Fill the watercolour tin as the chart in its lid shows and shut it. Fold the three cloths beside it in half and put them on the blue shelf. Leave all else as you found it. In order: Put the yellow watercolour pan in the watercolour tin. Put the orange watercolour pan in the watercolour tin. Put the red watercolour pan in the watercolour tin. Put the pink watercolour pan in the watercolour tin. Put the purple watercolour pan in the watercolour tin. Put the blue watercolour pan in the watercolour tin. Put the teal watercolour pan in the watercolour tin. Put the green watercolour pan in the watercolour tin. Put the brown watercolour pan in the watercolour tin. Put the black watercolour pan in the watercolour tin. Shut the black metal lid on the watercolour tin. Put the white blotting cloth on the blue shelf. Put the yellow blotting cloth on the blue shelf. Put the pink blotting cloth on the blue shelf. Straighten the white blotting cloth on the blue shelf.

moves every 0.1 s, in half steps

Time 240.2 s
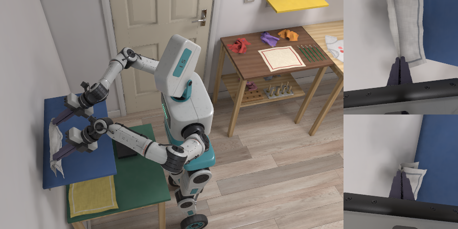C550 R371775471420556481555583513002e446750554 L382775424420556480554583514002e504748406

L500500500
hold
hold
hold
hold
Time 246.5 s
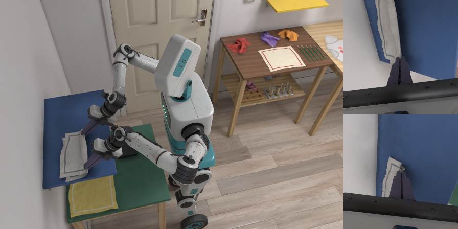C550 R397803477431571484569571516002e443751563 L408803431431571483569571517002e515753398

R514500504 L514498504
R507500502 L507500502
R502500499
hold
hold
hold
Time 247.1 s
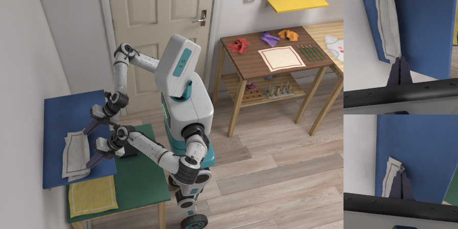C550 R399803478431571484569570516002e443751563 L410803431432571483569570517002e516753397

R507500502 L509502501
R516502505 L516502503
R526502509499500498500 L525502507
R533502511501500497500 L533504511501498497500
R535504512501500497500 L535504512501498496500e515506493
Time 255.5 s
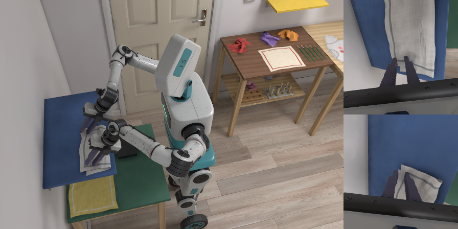C550 R396805482444582487579558519022e440755565 L411805436445582486580557519022e509749402

R498498501 L498496501
R498492501 L498490501
R498484501 L497482499
R500478500 L495478497
R504472505 L477484495
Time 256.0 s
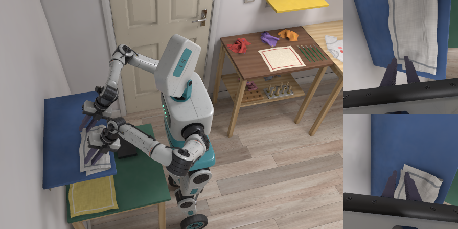C550 R396802482444582487579558519022e441754565 L409802436445582486580557519022e509749403

R506470511 L460494492
R506468519 L449500491
R509464522 L450500489
R510468518 L460498492e471510507
R508480512 L471498495e478514503
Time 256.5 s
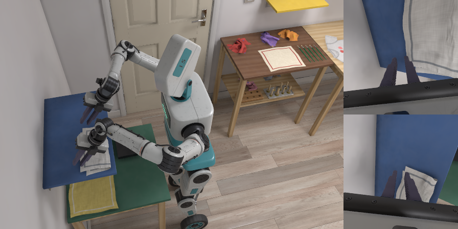C550 R398793487444582487579558519022e443750569 L397801433445582486580557520022e501749407

R502490508 L484500495
hold
hold
hold
L506508500
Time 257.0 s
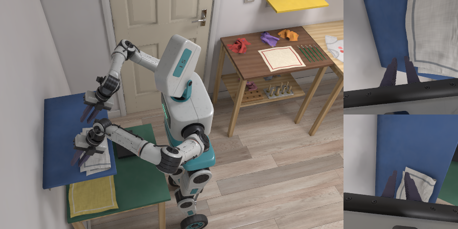C550 R398792487444582487580558519022e443750570 L396801433445582486580557519022e500750407

L509516501
L507518502
L503516501
L500514500
L499510498
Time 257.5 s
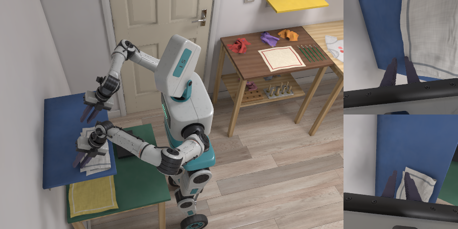C550 R398792487444582487580558519022e443750570 L397805433444582486580557519022e500751406

L503504495
L506504492
L508504487
L508504487
L508504487
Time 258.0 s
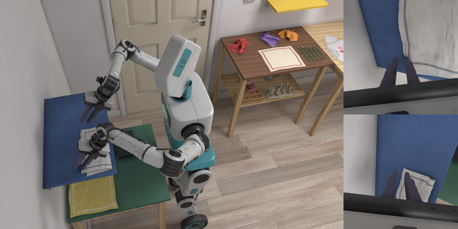C550 R398792487444582487580558519022e443750570 L399805431444582486579558519022e502752404

L510504486
L510504486
L510504486
hold
hold
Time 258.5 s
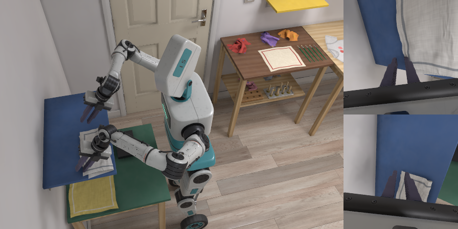C550 R398792487444582487580558519022e443750570 L401805429444582486579558520022e505753402

hold
R515498501497498497503e503492510 L501498497
R532496502496496493507 L501490497
R551494507493494490500 L500478500
R564492509489492487513 L503470501500500500504
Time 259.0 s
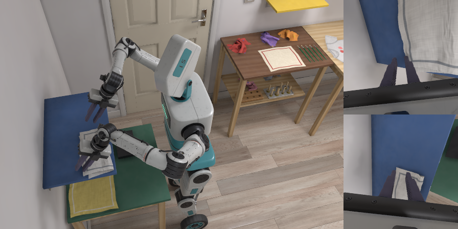C550 R407791488449584481582554519035e443749574 L401802428445582486580557520022e505752402

R569490512488490487500 L521468500503502501500
R570492509488490487505 L542466495504502501511
R569496507489492485500 L563466494506504500500
R569500507490492482504 L577466492506504500508
R567508506490492482500 L582466493508504498500e563526467
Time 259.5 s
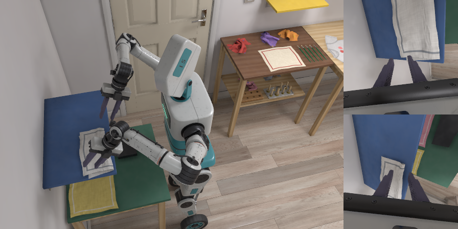C550 R426790491463587467587545521044e443750584 L417793427444582492580557520041e517753397

R564512505489494480505e498508528 L584466492508506498507
R564516503489494480500 L584468492508506498500
R562514503489494480500 L580468493508504498504
R551512503493496483500 L566474496506502498500
R534510502494496489500 L547482496504502499500
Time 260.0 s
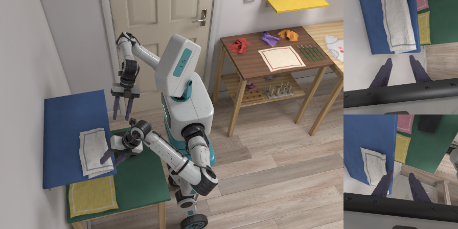C550 R442793491479588458592532522049e442753591 L437785425444583499581555520052e532761391

R519506500 L524490497
R506502500499500498503
R500500500499500498500
R498500501
hold
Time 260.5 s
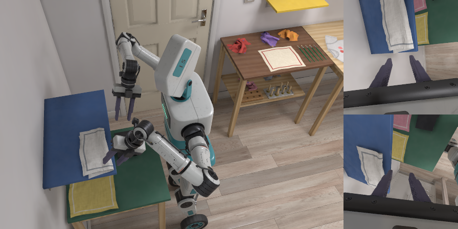C550 R443794492481588457593531522052e441754592 L439784425444583500581555520052e534762390

hold
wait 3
L501500497
L503500495
L504498492502498499500
L507498489502496499500
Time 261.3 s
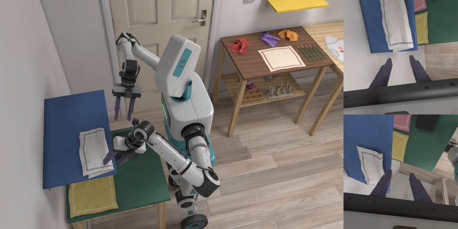C550 R443794492481588457593531522052e441754592 L439784424445583500581554522052e534762390

L508498487503496501500e515504500
L509500482503494501500e519502500
L512498479503494501500e519504500
L514498479503494501500e521504500
L515500476503492501500e523506499
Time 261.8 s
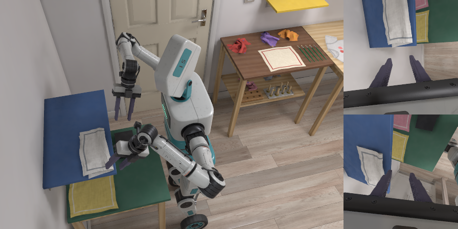C550 R443794492481588457593531522052e442754592 L443783418443582499579555527052e539764390

L517500476504490501500e523508499
L519502475504490501500e525510498
L519502475506492500500e525512498
L521502474507492502500e527516498
L521504474509490501500e527518498
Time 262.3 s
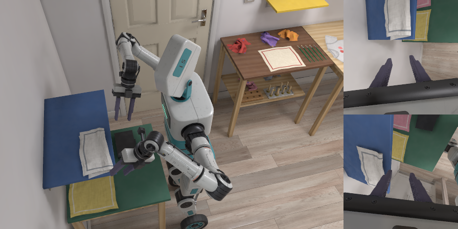C550 R443794492481588457593531522052e441754592 L448784411442582499576554537052e546767389

L521506474509492501500e525518498
L520508477509492501500e525520498
L519510481511492501500e524524497
L518512484513494500500e520526496
L517512486513496502500e518528496
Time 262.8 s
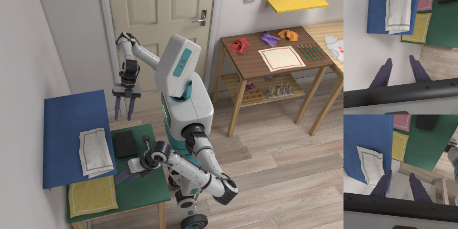C550 R443794492481588457593531522052e441754592 L453787406441581504572550548052e553774388

L514514491513496502500e515532495
L511516496513498500500e511530494
L509518501513500500500e509530495
L506518506515502501500e504534494
L504516511515502501500e498532494
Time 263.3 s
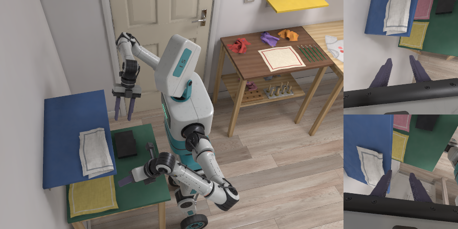C550 R443794492481588457593531522052e441754592 L456791406439578515571544555052e555784386

L500516515513504500500
L498516521512506498500e489524493
L496514527512508498500e487524492
L493512530511510501500e480524490
L491508532509512501500e475522489
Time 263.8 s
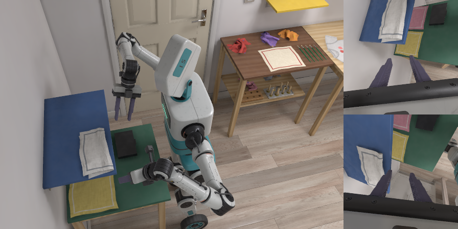C550 R443794492481588457593531522052e441754592 L455795413441576528575538554052e552791384

L491506537508512499500e472518492
L491506538506514498500e470514493
L492504540503514497500e468510493
L492502540503514497500e469502495
L492502540501514497500e472496498
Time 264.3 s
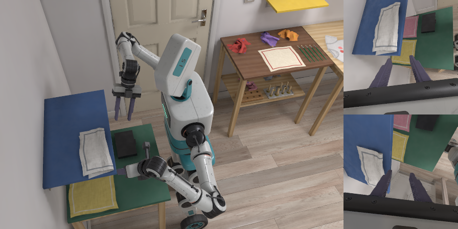C550 R443794492481588457593531522052e441753592 L452796424447575539582534545052e544794382

L494500540499512498500e470492499
L496498539497512497500e471488501
L497500537494512496500e473482500
L498498532494512496500e477478501
L499498530492510496500e482474502
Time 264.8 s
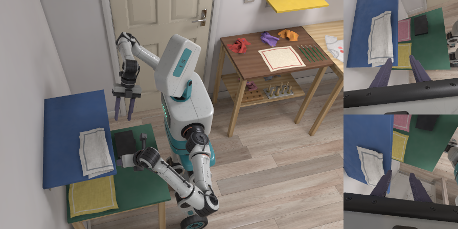C550 R443794492481588457593531522052e441754592 L451796434455579541588533534052e536790382

L502498527492508496500e482478502
L503498524491508497500e482474504
L504500520491506497500e491470505
L505498515491504497500e491472505
L506498511490504495500e491472505
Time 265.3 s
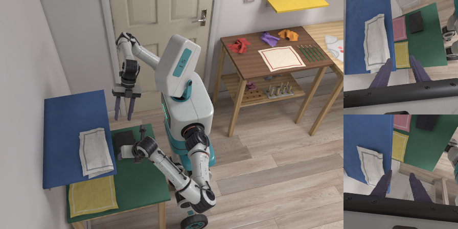C550 R443794492481588457593531522052e442754592 L452795439460584536591532526052e532782383

L504500507490502495500e496468508
L506498504491502497500e501470508
L508498504491500497500e499470509
L506498500491500497500e502472508
L506500498491498497500
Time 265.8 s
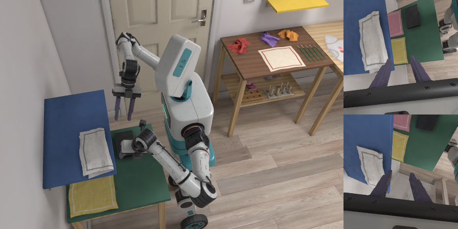C550 R443794492481588457593531522052e442754592 L454795440463589528592531522052e532774385

L505498496491498499500e504478507
L505498496491498499500
L507498496493498498500e509480508
L505498496495498497500e511480507
L504498494496498499500e506486506
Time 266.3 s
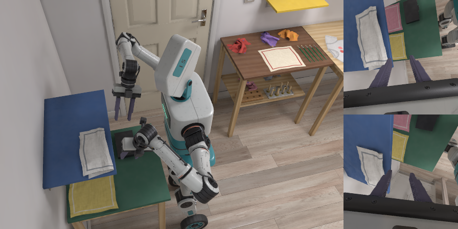C550 R443794492481588457593531522052e441754592 L455794439464591521593531522052e534769387

L504498494496498499500e506490504
L503500497496498499500e506490504
L502498499497498499500e503490503
L502498499e503496501
L501500497e503498501
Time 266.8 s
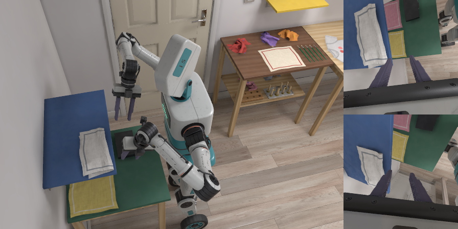C550 R443794492481588457593531522052e441754592 L456794438465592518592531523052e535766388

hold
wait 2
R500502500 L500502500
R500510500e502508499 L500510500e498510501
R500520500e502520499 L500520500e498520501
R500528500e501530497 L500528500e498528501
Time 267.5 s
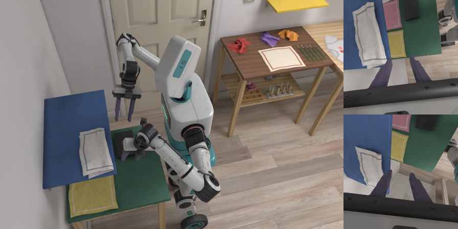C550 R443796492481588457593531522052e442756592 L456797438465592519592531523052e535769388

R500536500e499536498 L500536500e500536500
R500544500e500540500 L500544500e500542500
R500552500e498544501 L500552500e501546497
R500546500e497542499 L500548500e499544498
R500540500e499538498 L500540500e500538500
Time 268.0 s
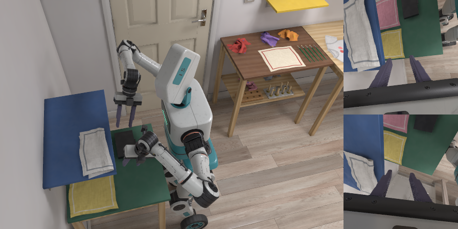C550 R443809492481588457593531522052e441767592 L456809438465592519592531523052e535780387

R500538500e500538500 L500538500e500536500
R500538500e502538499 L500536500e498536501
R500538500e502540499 L500538500e498538501
R500540500e499540498 L500540500e498540501
R500540500e499540498 L500540500e500538500
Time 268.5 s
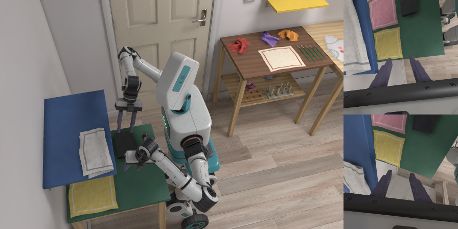C550 R443819492481588457593531522052e441778592 L456820438465592519592531523052e535791387

R500538500e500538500 L500538500e500538500
R500536500e502538499 L500536500e498538501
R500538500e502540499 L500540500e498540501
R500542500e500542500 L500542500e500542500
R500540500e500540500 L500540500e500540500
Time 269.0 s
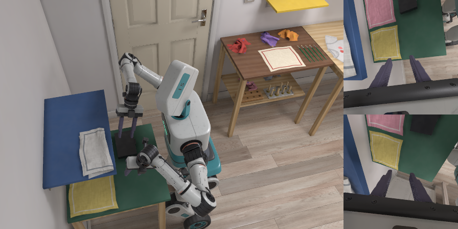C550 R443830491481588457593531522052e441789592 L456831438465592519592531523052e535802387

R500540500e500540500 L500538500e500538500
R500540500e500540500 L500540500e500540500
R500540500e500540500 L500540500e500540500
R500538500e500540500 L500538500e500538500
R501540502e500540500 L500538500e500538500
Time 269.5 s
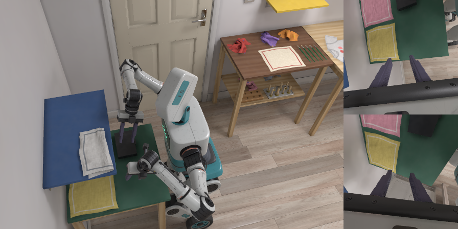C550 R443841491481588457593531522052e441800592 L456842438465592519592531523052e535813387

R500540500e500538500 L500540500e500538500
R498536501e501536497 L500538500e500538500
R500536500e501538497 L502536499e498538501
R500536500e501538497 L500536500e498538501
R500532500e501536497 L500532500e499534503
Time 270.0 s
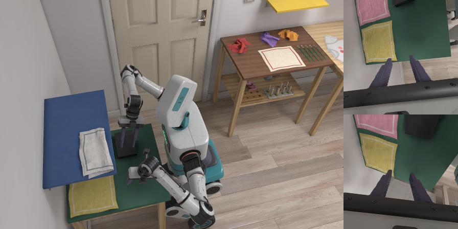C550 R443852492481588457593531522052e441811592 L456852438465592519592531523052e535824387

R500522500e503530497 L500522500e499526503
R500512500e501516497 L500512500e499514503
Le500504500
hold
hold
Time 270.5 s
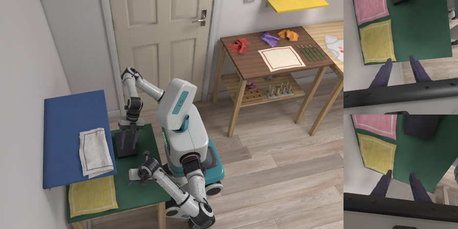C550 R443855492481588457593531522052e442815592 L456855438465592519592531523052e535827388

hold
R500502500
R499508498 L498506501498500501500
R496520495501500502500 L494520502e494514494
R493536490 L489538506499500503500e488528489
R489554485499500504500 L482556508499500504500e489536487
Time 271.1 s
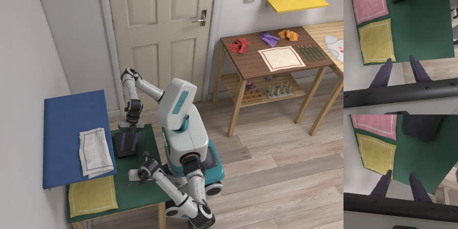C550 R442859490480588457592531522052e441816591 L455860439464592518592532522052e534830387

R486566483498500507500 L478564511498500507500
R484570482498498507500 L478568509498500507500
R479566481498498507500 L473566507500500506500
R469560483 L463560501499500504500
R457552484499500504500 L455552496499500503500
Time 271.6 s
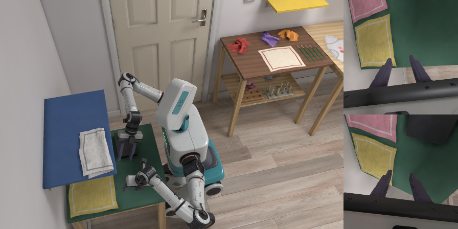C550 R437877485476586456590537523052e436823588 L447877441459590516590537522052e531837385

R447546485 L446546490499500504500
R443544487499500503500e488524495 L443542487499500504500
R441542485499500503500 L443542485
R446538488499500503500 L447538485499500503500
R459530490499500503500 L458530488499500504500e480496504
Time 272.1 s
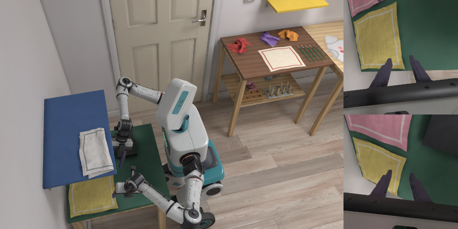C550 R421889482474586455589539522052e432831587 L432889437457589516590539521052e523837385

R473520494 L473520494
R486508496 L487508498
L497502499
hold
hold
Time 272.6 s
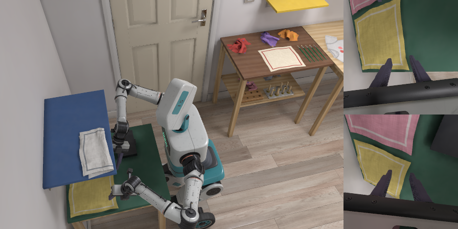C550 R418892481473585455589540522052e431833586 L428892436456588516589540521052e522836386

hold
R489502497501500497500 L487502498501500496500
R475504493502500493500 L473504494501500491500
R459508490502500487500 L457508491502500487500
R452510488503500484500 L448510487503498484500
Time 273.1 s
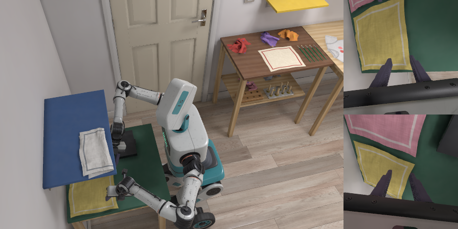C550 R412893479478587456591535523052e430835584 L423893435461591517591535522052e515834388

R446510488505500482500 L443510485505500484500
R445510486505500482500 L443508485505500484500e432488530
R445508486503502484500 L443510485503500482500e428488538
R445508486503502484500 L443510485503500482500
R448512487505500482500 L447512485505498482500
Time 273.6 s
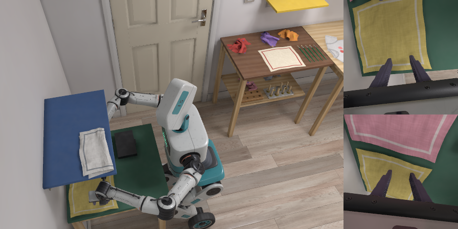C550 R398895476493591460596517524052e429841573 L407895431478595521596517523052e494832397

R452514488505500482500 L451514486505498482500
R457514491505502482500 L456514489505500482500
R462514491505502482500 L461514489503500482500
R475516493503500489500 L474516491501498489500
R487516498 L488516495501498497500
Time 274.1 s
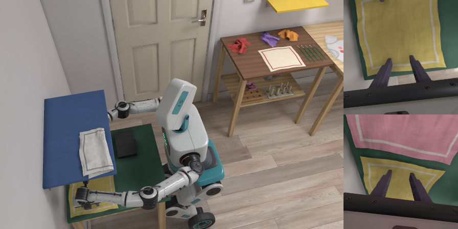C550 R388900473510593464597499525052e431847553 L397900429495597525597499523052e476837411

R492514501500502500500 L497514497
R496514501 L497516499
R498514501 L499514498
R498510501 L500510500
R500506500
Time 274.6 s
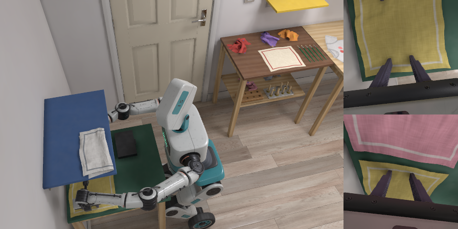C550 R387903473509593464597500524052e431848553 L396903429494597525597500524052e476839410

hold
hold
R498506501500500500494 L500506500499500498494
hold
hold
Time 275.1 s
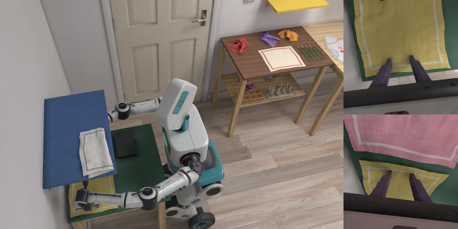C550 R387903473509593463597500524052e431848553 L396903429494597525597500524052e475839410

hold
R500506500502500499495 L500506500500500500495
hold
hold
hold
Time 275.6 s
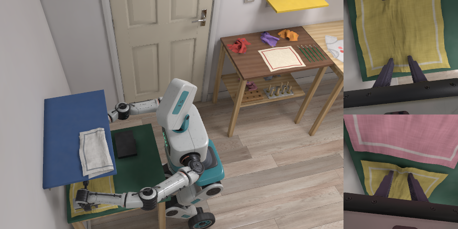C550 R387903473509593464597500524042e431848553 L396903429494597525597500523042e476839410

R500506500500500500494 L500506500500500500494
hold
R500506500502500499497 L500506500499500498497
hold
hold
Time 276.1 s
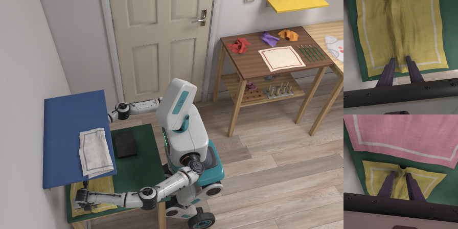C550 R387903473509593464597500524034e431848553 L396903429494597524597500523034e475839411

R500506500500500500494 L500506500502500499494
hold
R500506500499500498497 L500506500500500500497
hold
hold
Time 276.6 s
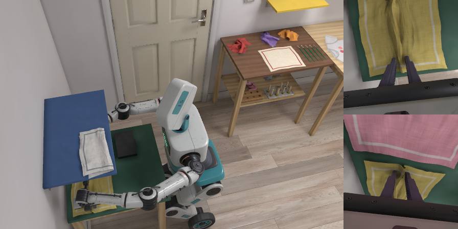C550 R387903473509593463597500524026e431848553 L396903429494597525597501523026e476839410

R500506500502500499494 L501506497499500498494
hold
R500506500502500499496 L500506500500500500496
hold
hold
